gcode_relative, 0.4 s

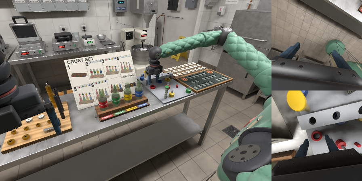R 733 -67 910, 0 0 -100, -21 -98 0, 55. L 440 647 1144, 0 0 -100, 0 -100 0, 110. Base. Camera 142 589 1402, 65 -54 -54, -64 -77 0

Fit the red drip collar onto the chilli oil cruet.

T1 G91 G1 X-0.1 Y0.3 Z-29.3 A0.4 B0.1 C0.0 S55.5
